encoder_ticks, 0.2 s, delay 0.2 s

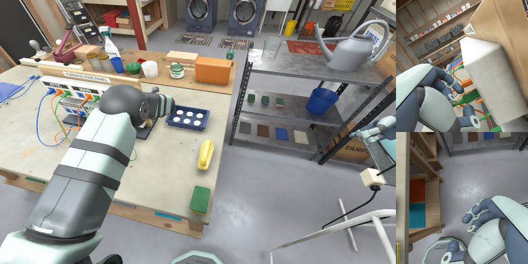R joints 161 23 -29 91 -35 -60 51, 466 -334 348, -20 79 -58, 59 -38 -72, 20, tips 14 17 90, 14 62 91, 5 37 63, -8 34 55. L joints 112 -3 1 67 64 -8 70, 632 416 202, 39 42 -82, 10 -90 -42, 12, tips 14 -22 90, 15 -57 92, 5 -36 62, -8 -34 55. Torso joints 828. Base. Head 10 49. Camera 133 12 678, 65 11 -75, 17 -99 0
3875,2313,1723,3087,1652,1369,2633,20,14,17,90,14,62,91,5,37,63,-8,34,55,3318,2019,2055,2805,2771,1956,2842,12,14,-22,90,15,-57,92,5,-36,62,-8,-34,55,828,0,0,2048,2157,2603

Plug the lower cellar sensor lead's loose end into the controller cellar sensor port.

3875,2313,1723,3087,1652,1369,2633,20,14,17,90,14,62,91,5,37,63,-8,34,55,3460,2045,2106,3083,2806,2036,2952,11,14,-23,90,14,-57,91,5,-36,62,-8,-34,55,828,0,0,2048,2157,2603
